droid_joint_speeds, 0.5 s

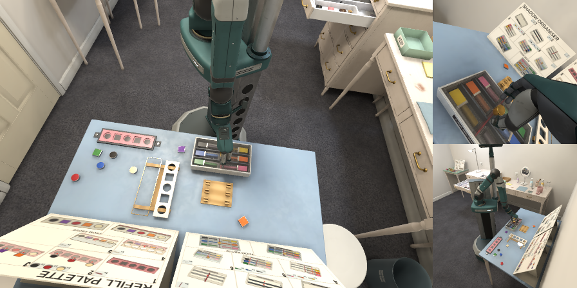R joints -71 35 137 -28 2, 182 408 865, -3 0 -100, 35 94 -1, 40, tips 15 19 124, 21 74 126, 4 74 125. Torso joints 679. Base. Camera 425 687 1599, -28 -39 -88, -89 45 9

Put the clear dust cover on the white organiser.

[0.00, -0.58, 0.06, 0.52, 0.00, 0.58, 0.000, 0.000, 0.000, 0.000, 0.000, 0.000, 0.000, 0.000, 0.000, 0.000, 0.000, 0.000, 0.000]
